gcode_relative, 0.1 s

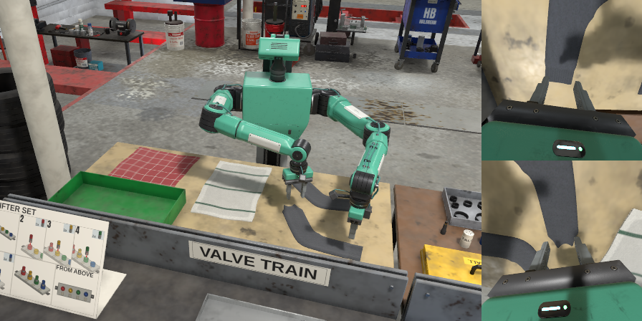R 592 85 94, -1 0 -100, 27 -96 0, 48. L 797 282 97, 0 0 -100, -94 34 0, 48. Base. Camera 1993 -60 1094, -85 -5 -52, -6 100 1

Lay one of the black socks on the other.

T1 G91 G1 X1.8 Y-0.2 Z-15.3 A0.1 B-0.3 C0.0 S48.1
T2 G91 G1 X0.9 Y0.0 Z-15.5
